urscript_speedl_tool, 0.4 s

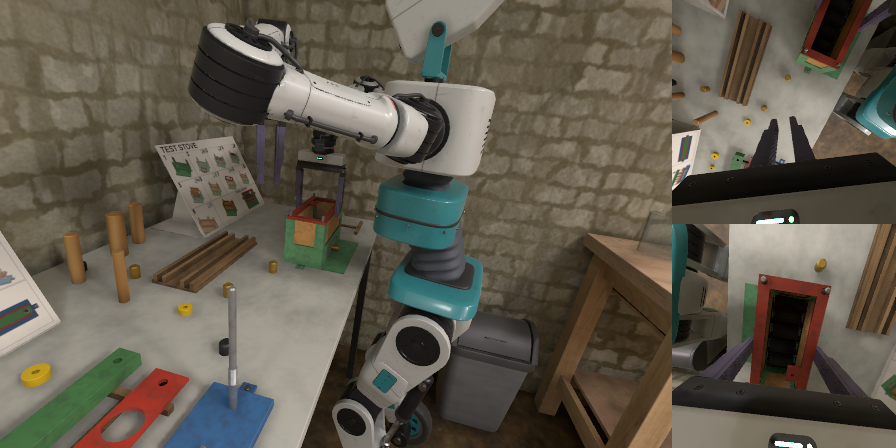R -23 295 924, 0 100 0, -97 0 23, 108. L -126 160 679, 0 100 0, 96 0 28, 22. Base. Camera 430, 4 34 94, 99 -10 0

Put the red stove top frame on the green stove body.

speedl(in_tool([0.000, 0.000, 0.004, 0.00, 0.00, 0.00]), a=5) # right
rq_move(12) # right
speedl(in_tool([0.000, 0.000, 0.000, 0.00, 0.00, 0.00]), a=5) # left
rq_move(212) # left
set_base([0.000, 0.000, 0.000])
